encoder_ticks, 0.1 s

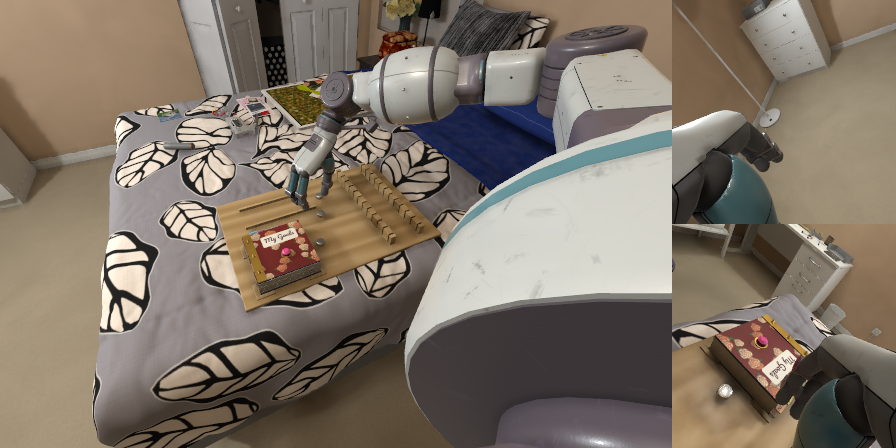R joints -29 89 47 96 126 -64 -82, 556 -571 795, 1 0 -100, 29 96 1, 51, tips 21 23 153, 33 97 155, 9 91 154. L joints 91 44 -23 104 50 -104 27, 788 338 1075, 0 0 -100, -100 0 0, 119, tips 22 14 152, 30 -130 154, 6 -130 154. Torso joints 346. Base. Head -60 45. Camera 201 -71 1298, 35 -61 -71, -87 -50 0
1714,3058,2580,3137,3486,1319,1110,51,21,23,153,33,97,155,9,91,154,3083,2551,1786,3237,2612,867,2360,119,22,14,152,30,-130,154,6,-130,154,346,0,0,2048,1365,2559

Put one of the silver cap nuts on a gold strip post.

1696,3078,2551,3098,3515,1322,1043,36,21,31,153,33,86,155,9,84,154,3083,2551,1785,3236,2612,867,2359,119,22,14,152,30,-130,154,6,-130,154,346,0,0,2048,1366,2560
